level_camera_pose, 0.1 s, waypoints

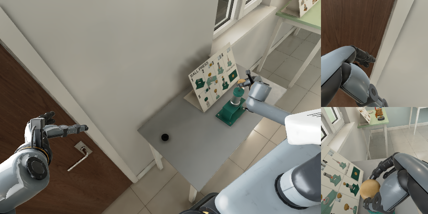R 372 796 683, -39 72 57, 88 11 47, 25, tips 17 16 123, 26 70 125, 6 45 63, -14 43 56. L -307 420 258, 29 66 69, 94 -5 -35, 96, tips 17 13 122, 29 -106 123, 6 -107 125, -18 -107 121. Camera 1102, -8 82 57, 99 10 0
R593699421461572557588511547025t500500500i500500500m500500500r500500500 L423605315529566569594495465096t500500500i500500500m500500500r500500500

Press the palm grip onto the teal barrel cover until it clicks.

R593701421460572556588512547009t506533491i497469487 L423605315529566569594496465096
